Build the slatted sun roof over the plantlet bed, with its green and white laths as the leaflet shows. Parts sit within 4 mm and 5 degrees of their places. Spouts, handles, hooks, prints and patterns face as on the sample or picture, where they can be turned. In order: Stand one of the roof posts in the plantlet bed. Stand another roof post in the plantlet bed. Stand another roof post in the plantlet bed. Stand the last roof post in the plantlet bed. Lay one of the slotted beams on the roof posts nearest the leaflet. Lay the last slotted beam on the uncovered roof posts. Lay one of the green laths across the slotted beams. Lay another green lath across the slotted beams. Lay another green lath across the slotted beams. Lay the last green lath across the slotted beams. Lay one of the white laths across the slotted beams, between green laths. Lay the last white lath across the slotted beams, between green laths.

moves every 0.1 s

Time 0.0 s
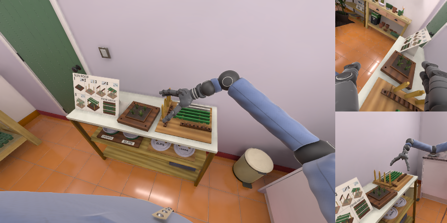C544 R494622390416553510492471595152t500408677i515590678m485590678e637609306

R498499499t500501500i500499500m500499500
R501499499501498499500t500509500i500491500m500491500
R506498498502496498500t500512500i500488500m500488500
R512497497504492496500t500511500i500489500m500489500
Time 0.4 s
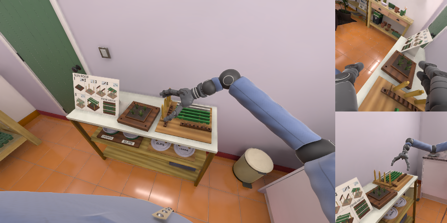C544 R495622389416554508489469594143t500416677i515582679m485582679e637607307

R518497495506488494500t500509499i500490499m500490499
R522497494507486493500t500507499i500489499m500489499
R523497494507485493500t500506500i500489500m500489500
R522496493507485492500t500506500i500488500m500488500e510460508
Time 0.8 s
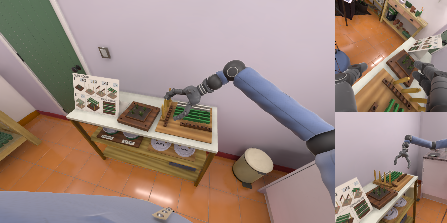C544 R506621386422562496465461585118t500427677i515567678m485567678e641596309

R522496493507485492500t500507500i500488500m500488500e512450508
R522496494507485492500t500508500i500488500m500488500e512445506
R522496494507485492500t500508500i500488500m500488500e509444506
R522496493507485492500t500509500i500488500m500488500e508443503
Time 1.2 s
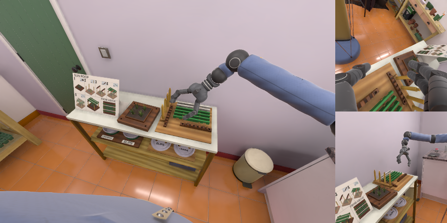C544 R517620383431571487443457570095t500436677i515553678m485553678e646573312

R522497493507485492500t500509500i500488500m500488500e505443502
R523497493507485492500t500509500i500488500m500488500e502449504
R522496493507485493500t500509500i500488500m500488500e500455502
R521496494507485493500t500510500i500488500m500488500e499451501
